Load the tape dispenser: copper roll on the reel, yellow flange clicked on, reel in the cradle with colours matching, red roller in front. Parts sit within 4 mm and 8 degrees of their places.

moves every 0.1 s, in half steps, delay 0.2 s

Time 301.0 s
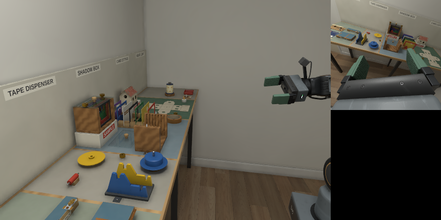C519 R599550451401511511505459591094e642528362

hold
R500496500
R500486500e500486500
R500474500e500472500
R500462500e500462500
R500454500e500460500
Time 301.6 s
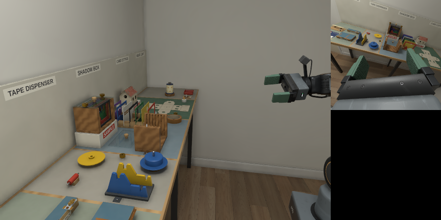C519 R599547451401511511505459591094e642525362

R500450500e500458498
R500452500e500458500
R500456500e500458500
R500460500e500458500
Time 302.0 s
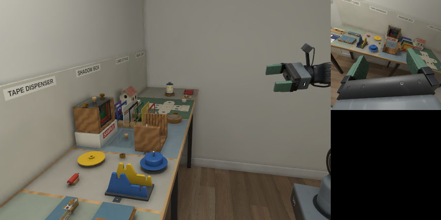C519 R599535451401511511505459591094e642516362

R500460500e500458500
R500460500e500458502
R500458500e500458500
R500460502e500458502
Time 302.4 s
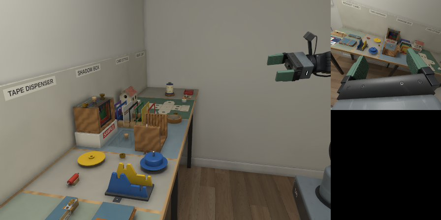C519 R599527451401511511505459591094e642507362

R500458502e500458500
R500458500e500460500
R500460500e500460500
R500468500e500460502
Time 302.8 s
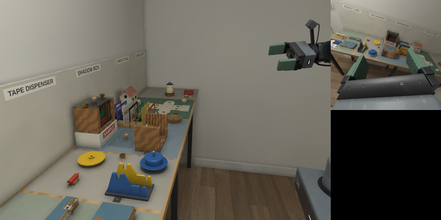C519 R599518451401511511505459591094e642498362

R500476500e500462502
Re500478502
hold
hold
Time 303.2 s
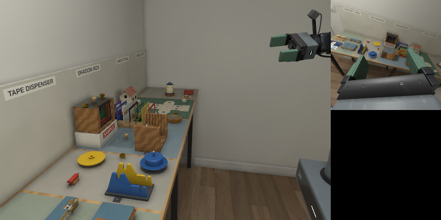C519 R599513451401511511505459591094e642490362

hold
hold
hold
B506500498
B518500493
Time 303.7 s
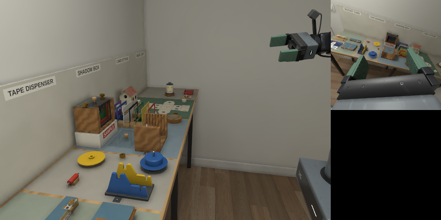C519 R599513451401511511505459591094e642491362

B532500487
B543499481
B552499477
B558499476
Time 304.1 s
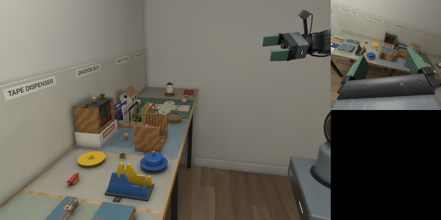C519 R587513459402511515509459591094e629491367

B560499477
B556499477
B550499480
B539499485
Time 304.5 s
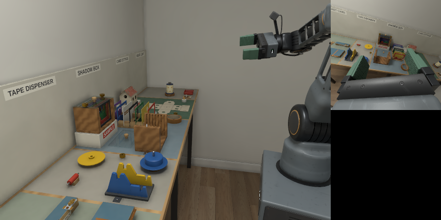C519 R569513472403511522516459590094e604491378

R502498500 B526500490
B512500496
hold
hold
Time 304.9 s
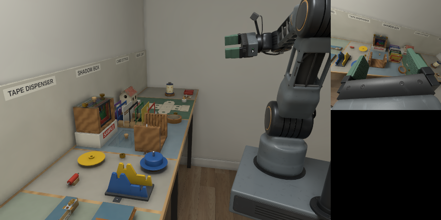C519 R562513478404511525518459590094e592491384

hold
hold
R490516514497502496460
R480534529493504493460
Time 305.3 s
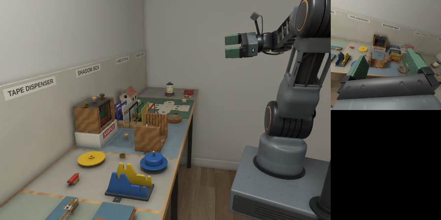C519 R562513478404511525518459590094e593491383

R469556549488508488460
R463572562485510482500
R458580567485510480460
R456580569485512480460
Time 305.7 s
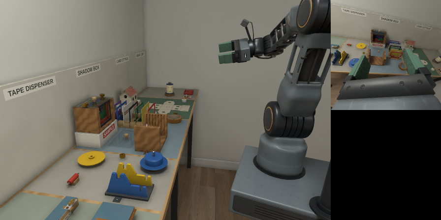C519 R556524487407522528519465592078e598488392

R456580567483512480460
R458580567483512480466
R458580569483514478500
R458580569483514478500
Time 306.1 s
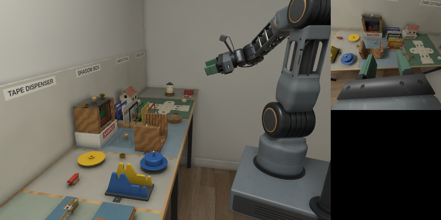C519 R544544504415542531522475594038e599485410

R458580567483514480500
R458580569483514480500
R458580569483514480500
R458582567483514482500
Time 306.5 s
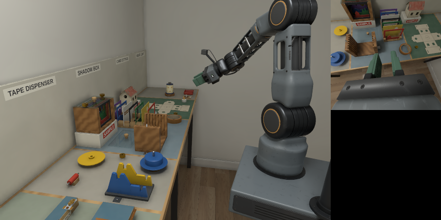C519 R536560517424556533527482594026e594488430

R458582567483514482500
R460578569483514484500
R458580569486516486500
R458580569486516486500
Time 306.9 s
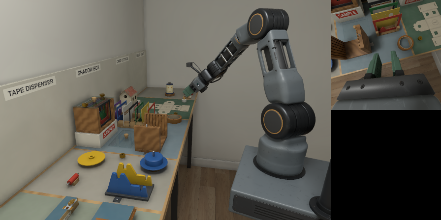C519 R525580533437571531536491593026e585496449

R458578567486516488500
R458578567486516490500
R460580567488516490500
R459576565488516490500
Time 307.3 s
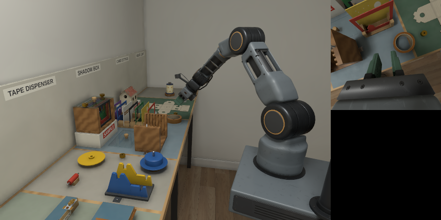C519 R516598547447579530546497589026e575511464

R468562555491514493500
R476548542495512495500
R484530529497508496500
R491516518498506498500
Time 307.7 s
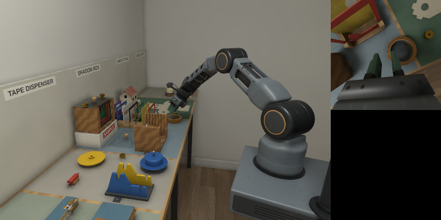C519 R509610557453583529553500585026e567529474

R497508509
hold
hold
hold
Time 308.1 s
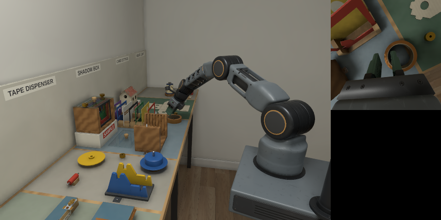C519 R508612559454584530555500584026e566533476

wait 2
R500514498
R497530494
R495540497
R494536501
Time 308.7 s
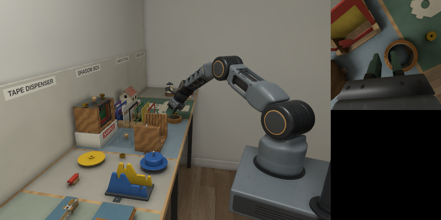C519 R507616558454584530555500584026e566535476

R494530501
R496518503
R498508500
hold
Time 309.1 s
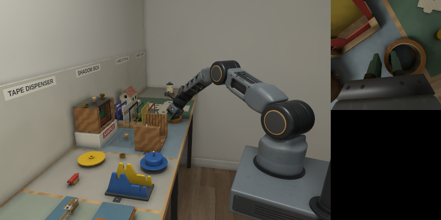C519 R507622558455584530555500584026e565539477

R500500500500500500474
hold
hold
hold
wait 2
